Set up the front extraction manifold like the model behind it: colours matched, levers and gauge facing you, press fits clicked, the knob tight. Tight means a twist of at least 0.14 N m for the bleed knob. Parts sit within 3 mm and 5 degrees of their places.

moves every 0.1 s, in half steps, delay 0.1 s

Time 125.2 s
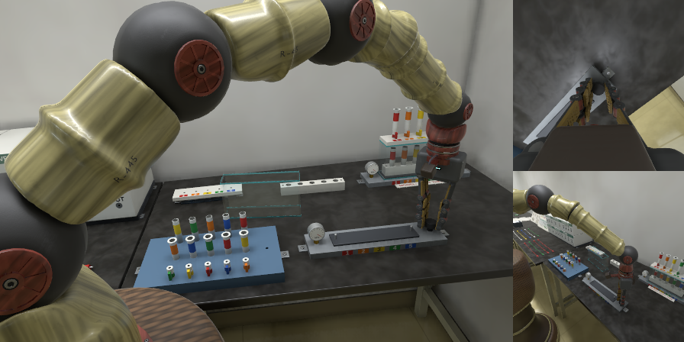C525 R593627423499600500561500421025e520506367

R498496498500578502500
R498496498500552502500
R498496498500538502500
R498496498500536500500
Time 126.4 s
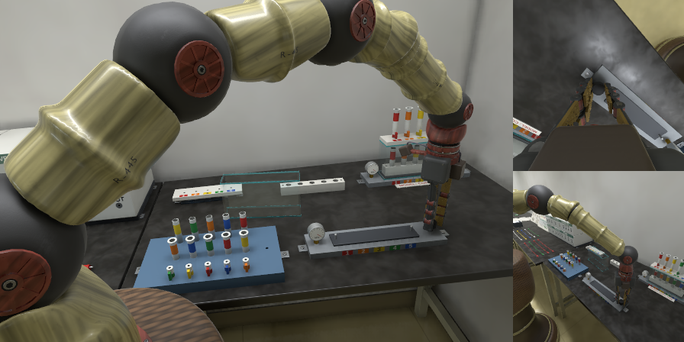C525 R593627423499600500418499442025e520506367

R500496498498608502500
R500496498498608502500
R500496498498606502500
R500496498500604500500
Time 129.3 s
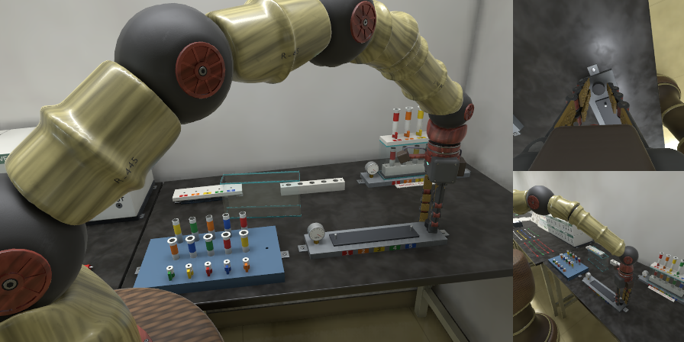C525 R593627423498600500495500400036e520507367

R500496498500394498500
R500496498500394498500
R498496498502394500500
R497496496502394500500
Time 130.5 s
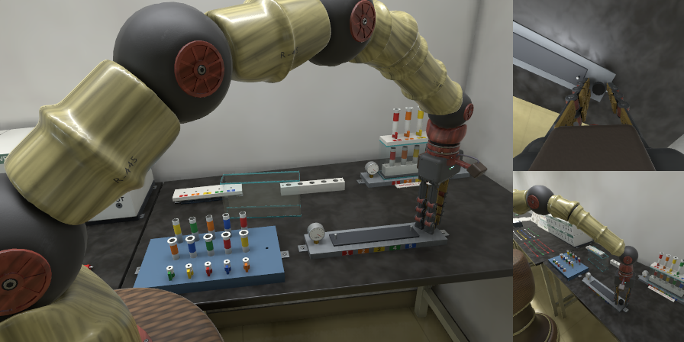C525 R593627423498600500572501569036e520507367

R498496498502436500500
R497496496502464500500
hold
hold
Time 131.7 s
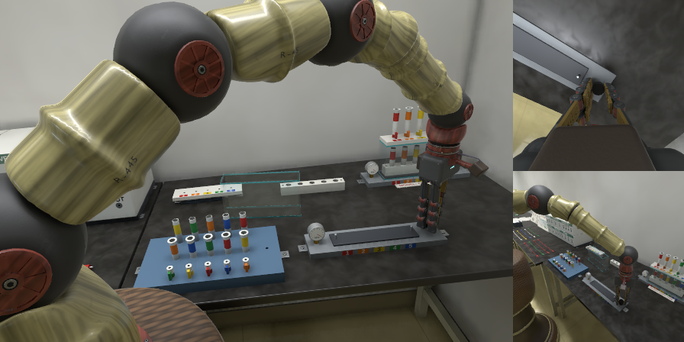C525 R593627423499600500590501543025e520506367

R497496496500606502500
R497496496498606502500
R497496496498606502500
R497496496500608502500
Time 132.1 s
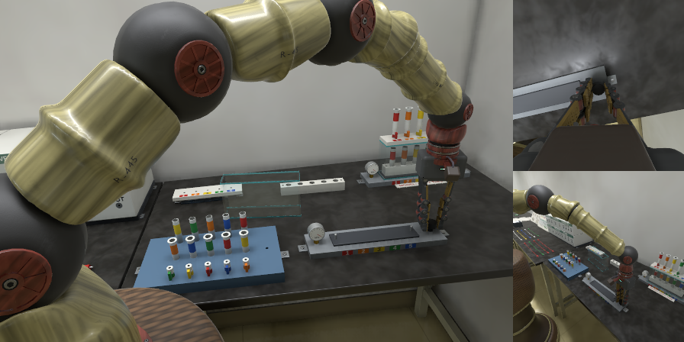C525 R593627423499600500594501466025e520506367

R497496496500608502500
R498496498500606502500
R498496498500606502500
R498496498500606502500
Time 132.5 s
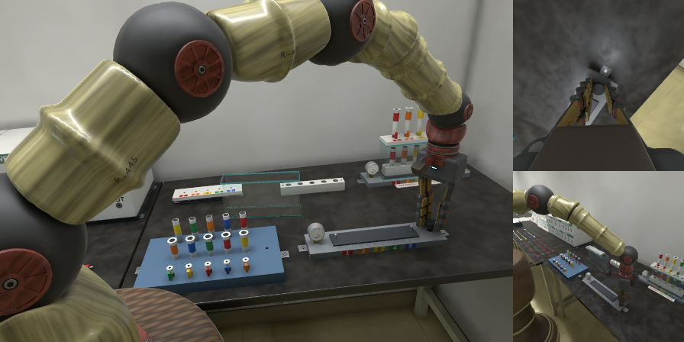C525 R593627423499600500540500409025e520506367

R498496498500606502500
R498496498500606502500
R498496498500606500500
R498496498500608500500
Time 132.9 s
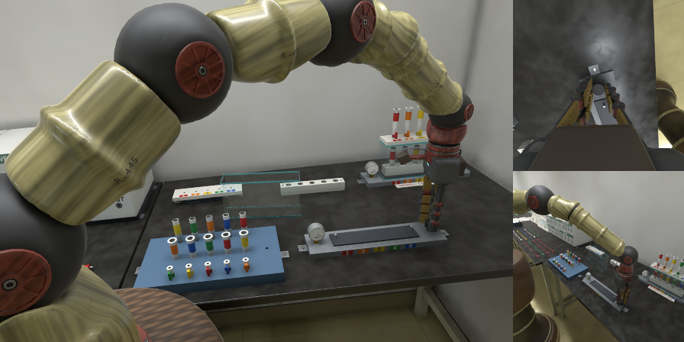C525 R593627423499600500463500407025e520506367

R498496498500608502500
R500496498500606502500
R500496498498602502500
R500496498498586500500
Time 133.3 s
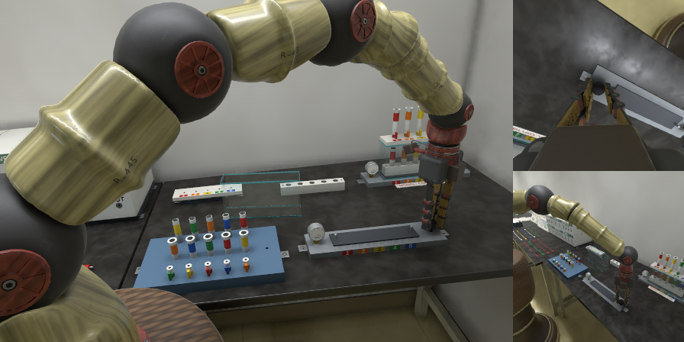C525 R593627423499600500408499461025e520507367

R500496498500564500500
R500496498500536500500
hold
hold
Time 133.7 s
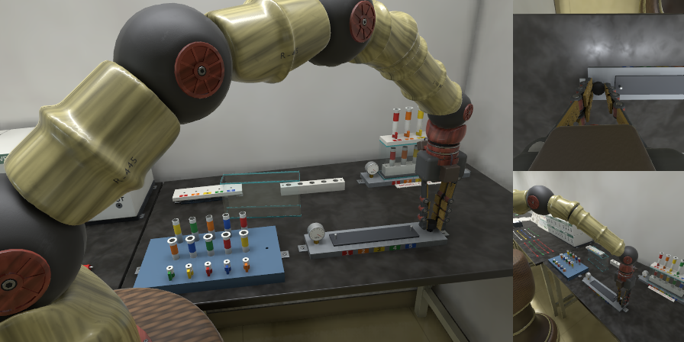C525 R593628423499600500400499491025e520507368

hold
R500496498500518500500
R500496498500536500500
R500496498500540500500
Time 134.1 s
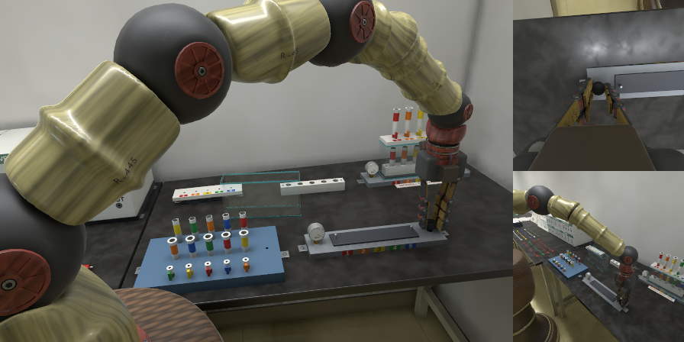C525 R593628423499600500400499504025e520507368

R500496498500538500500
R500496498500524500500
R500496498500510500500
hold
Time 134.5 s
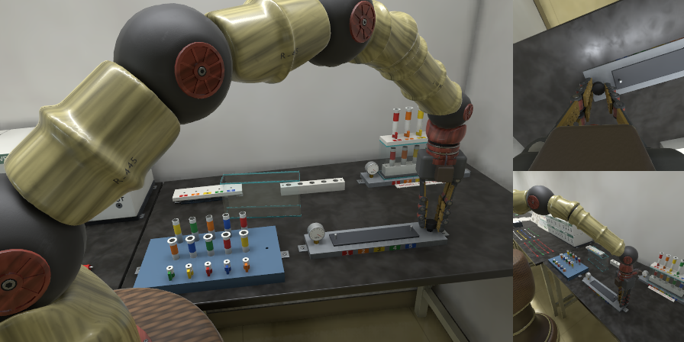C525 R593628423499600500402499522025e520507368

hold
R500496498500510500500
R500496498500520500500
R500496498500524500500
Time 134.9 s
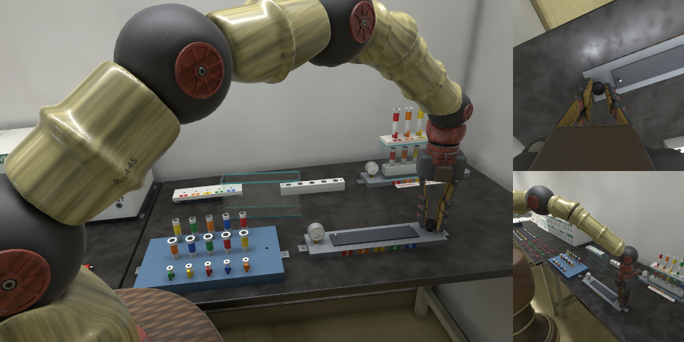C525 R593628423499600500404499529025e520507368

R500496498500522500500
R500496498500514500500
hold
hold
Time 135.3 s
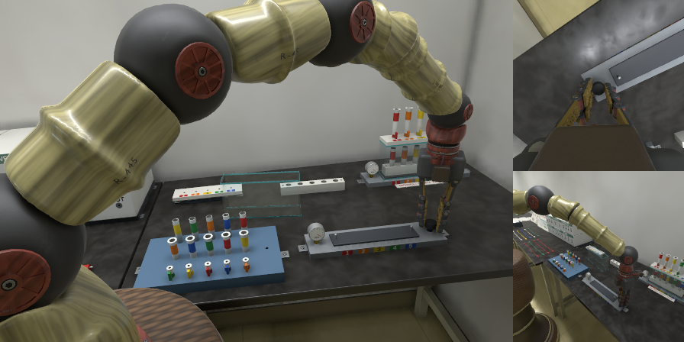C525 R593628423499600500408499539025e520507368

R499496496500510500500
R499496496500520500500
R500496498500524500500
R500496498500524500500
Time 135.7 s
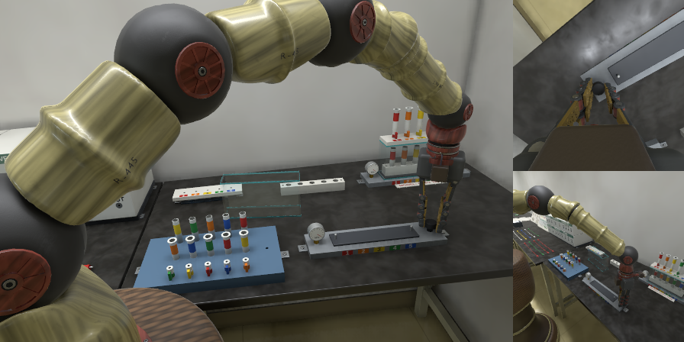C525 R593628423499600500412499548025e520507368

hold
hold
R499496496502504500500
hold
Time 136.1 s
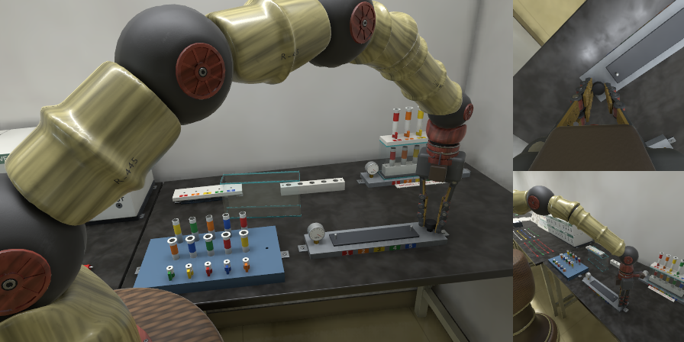C525 R593628423499600500415499553025e520507368

hold
R499496496500502500510
R497496496500502500509
hold
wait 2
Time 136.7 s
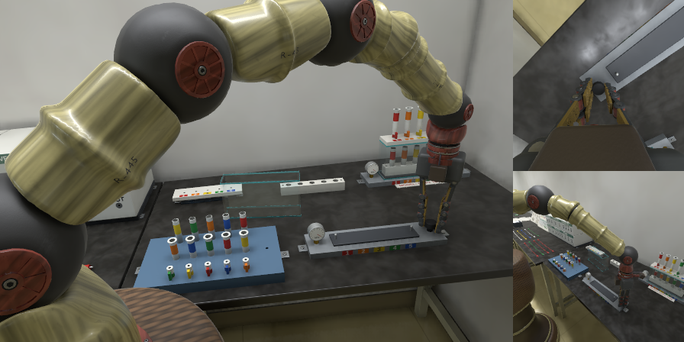C525 R593628423499600500416499554027e520506367

hold
R500496498
hold
hold
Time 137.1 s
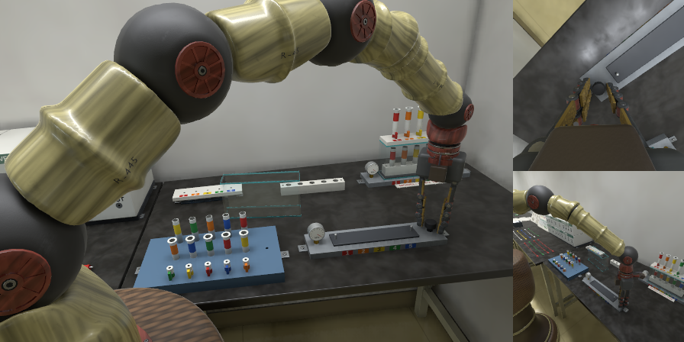C525 R593628423499600500416499554034e520507367

hold
R498480498
R496462499
R491450506
R484452511500498500500
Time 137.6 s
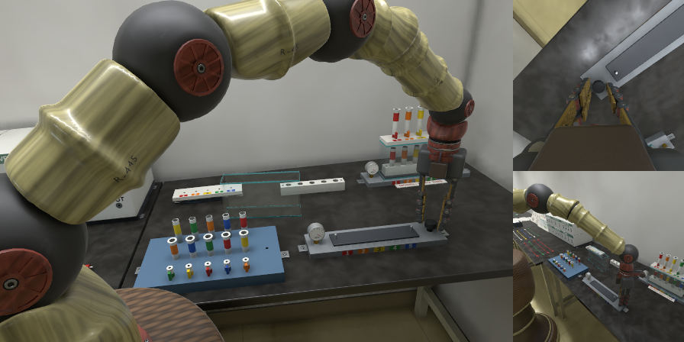C525 R593623423499600500416499554034e518502367

R484468513500490500500
R486484515500480500511
R479494520500470502500
R471494529500466500500
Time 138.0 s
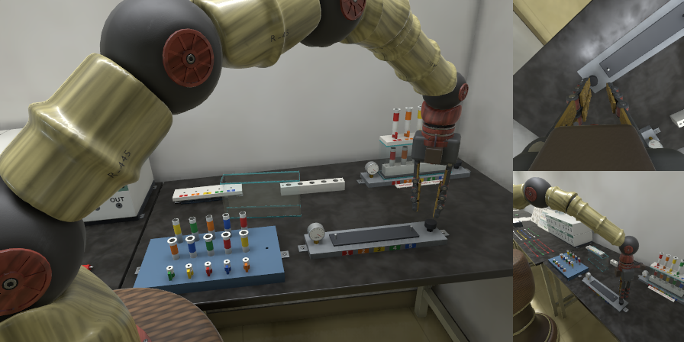C525 R590618427499600500411499545034e516500369

R462494537500462500500
R458494540500462500500
R458494542500462500500
R460494539500462500500
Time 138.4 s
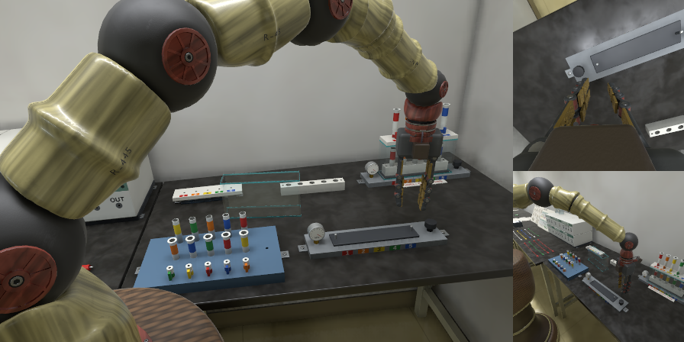C525 R582617435499600500402499519045e512500373

R460496539500462500500
R460496539500462500500
R460494541502460500500
R460494541502460502500
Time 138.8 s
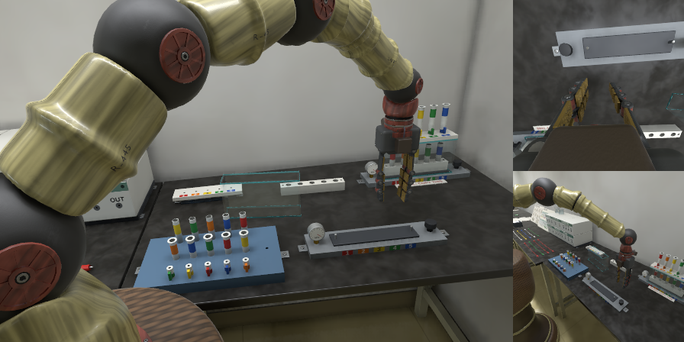C525 R573617445499600499401499489045e507500378

R460494539500462502500
R460496539500462500500
R460494541500462500500
R460494539502462500500
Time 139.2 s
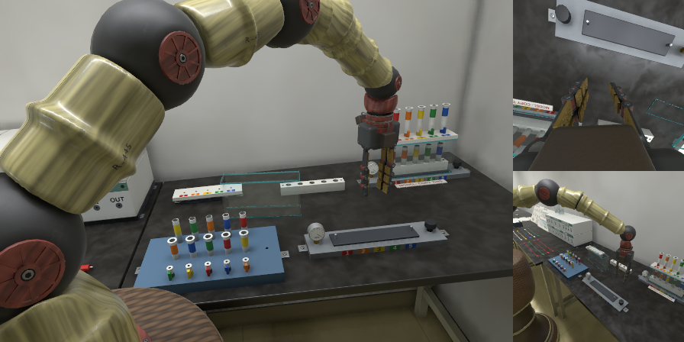C525 R565617454499600499408499461045e503501383

R460494539502462500500
R460494539500462500500
R460494539500462500500
R460496541502462500500
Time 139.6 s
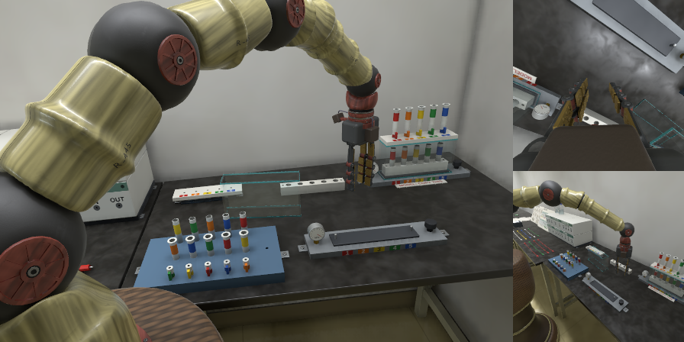C525 R556616463499600499423499436045e498503388

R460494541502462500500
R460494539500462502500
R460494539500462502500
R460496539500462500500
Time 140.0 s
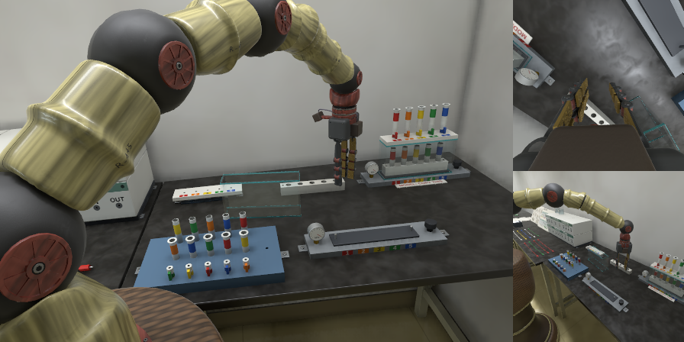C525 R548616472499600499445498417045e494506393

R460494541502460500500
R458496538502460500500
R460494539502462500500
R462494537500464500500
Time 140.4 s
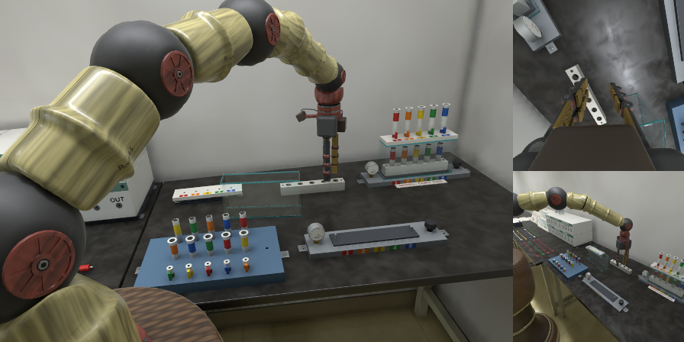C525 R539616482500600499472499404045e490509397

R467496532500466500500
R475496522502468500500
R482496513502476500500
R487500508500484500500
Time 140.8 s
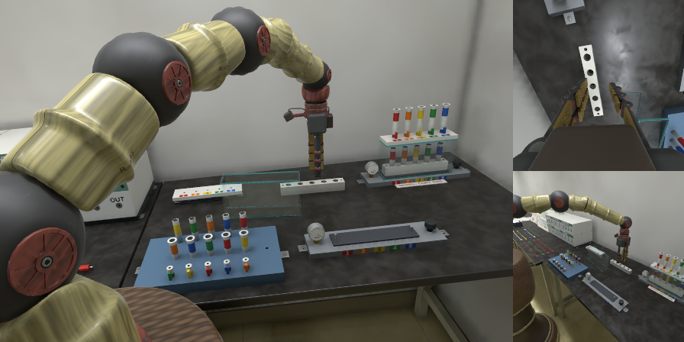C525 R533616489500600499497499400045e487512400

R488516510500492500500
R486530511
R489530506
R494520501
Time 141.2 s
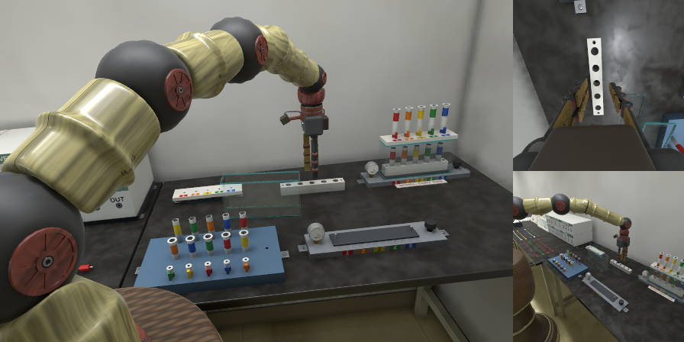C525 R531621491500600499502499400045e486518402

R497506496
hold
hold
hold
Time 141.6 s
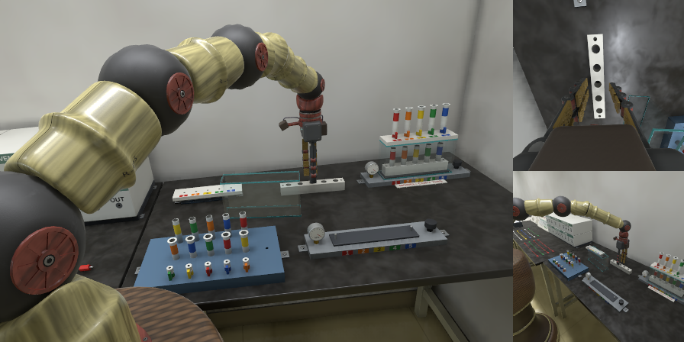C525 R530623492500600499502499400045e486519403

hold
hold
hold
hold
hold
hold
R499494496
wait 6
R497508496502498500500
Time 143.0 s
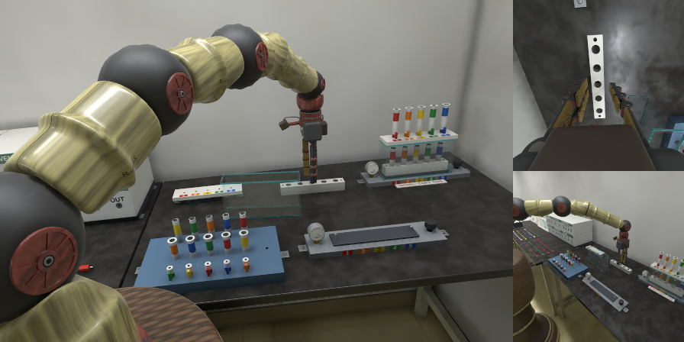C525 R531623492500600499502499400045e486519403

R498520498
R497530496
R500532498500498500500
R499524496
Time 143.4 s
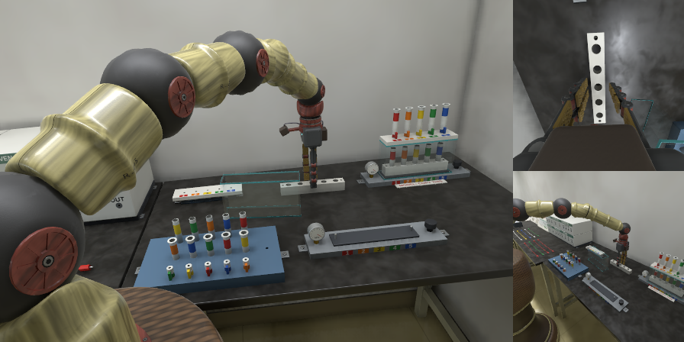C525 R531630492500600499503499400045e486523403

R497514496
R497502496
hold
hold
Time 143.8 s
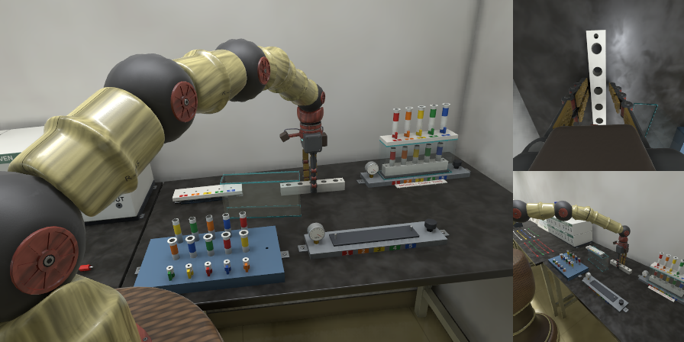C525 R530632492500600499503499400045e486525404

R499494496502500500473
hold
hold
R497496496
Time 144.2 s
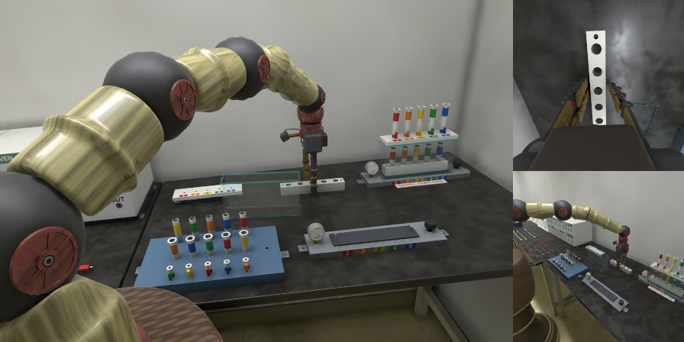C525 R531632492500600500503500400045e486524403

hold
hold
hold
hold
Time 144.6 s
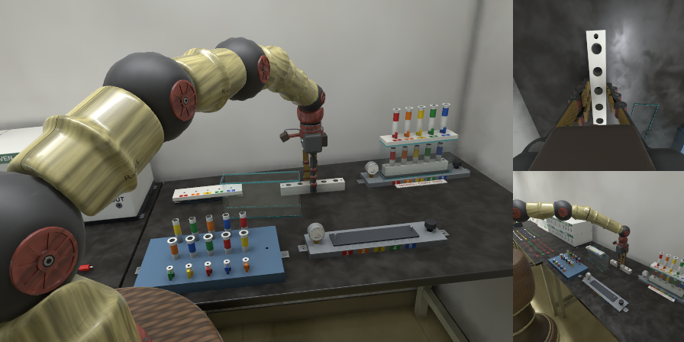C525 R531632492500600500503500400030e486524403

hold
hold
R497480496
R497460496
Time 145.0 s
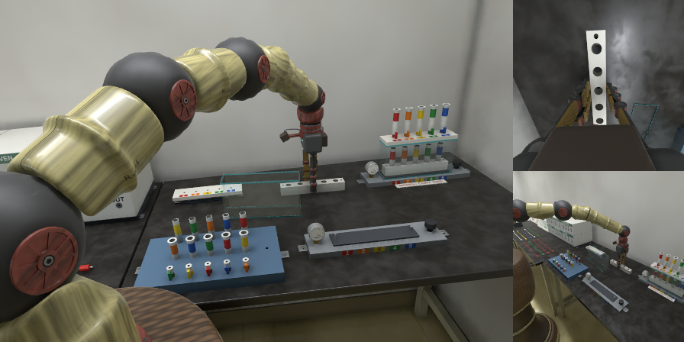C525 R530632492500600500503500400029e486523403

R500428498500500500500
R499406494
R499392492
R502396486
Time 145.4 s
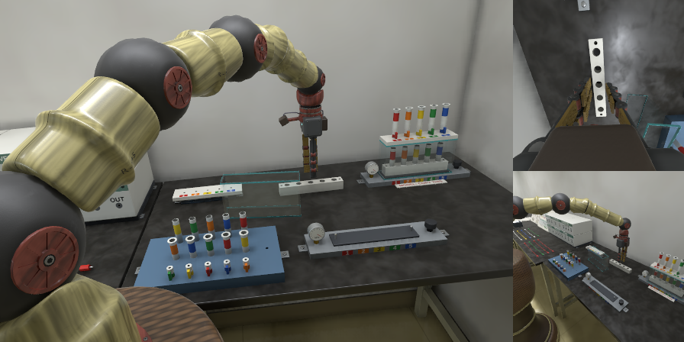C525 R531614491500600500503500400028e485511401

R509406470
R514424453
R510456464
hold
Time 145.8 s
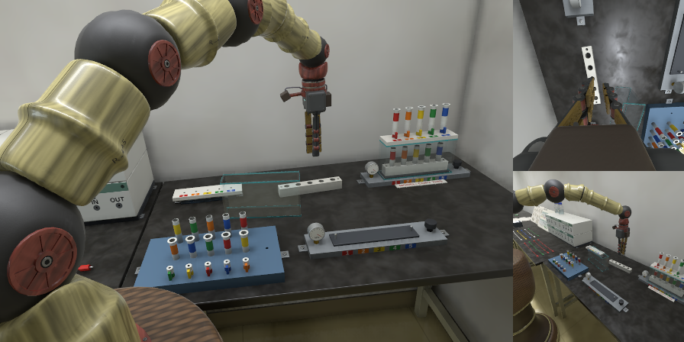C525 R533598485500600501503501400018e485498395

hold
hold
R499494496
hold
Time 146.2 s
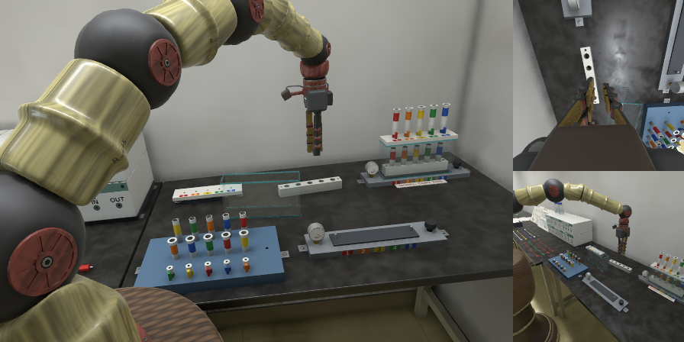C525 R533599485500600500503500400018e485499395

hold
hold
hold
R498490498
